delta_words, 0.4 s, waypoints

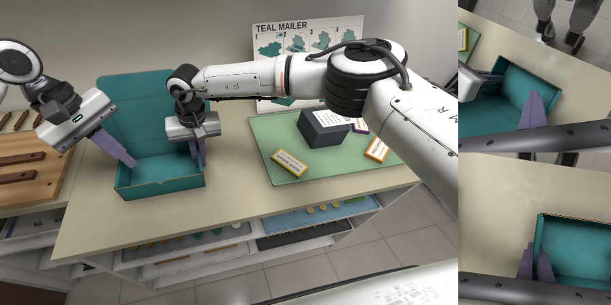R -87 482 369, 1 100 0, -98 1 -21, 8. L -241 388 297, 32 95 0, -63 22 -74, 0. Base. Head -12 50. Camera 1345, 0 77 64, 100 0 0

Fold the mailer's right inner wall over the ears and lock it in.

R right 0 tipaway 0 close 2 L right 51 up 4 away 2 tipnear 7 ccw 41 tipright 21 open 1 B500500500 E501500
